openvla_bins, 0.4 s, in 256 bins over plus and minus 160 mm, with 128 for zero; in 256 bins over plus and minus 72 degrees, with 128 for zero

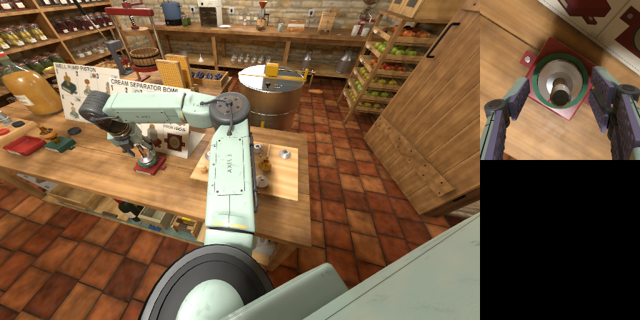R -400 -34 654, -9 43 90, 95 -23 20, 67. Base. Head -22 48. Camera 556, 0 -67 -74

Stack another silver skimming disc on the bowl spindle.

160 104 94 129 124 124 142 128 128 128 128 128
